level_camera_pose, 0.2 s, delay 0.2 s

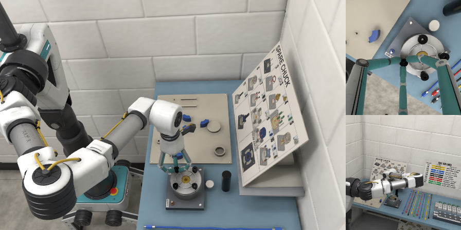R -80 987 588, 0 100 0, 7 0 -100, 14, tips 0 -13 199, 13 6 199, -12 6 199. Base. Camera 1073, -7 76 64, 100 9 0
R480747397500600500507500400014t500500500i500500500m500500500 B500500500

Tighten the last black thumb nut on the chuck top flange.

R480747397500600500476500403000t500508498i487492495m514492495
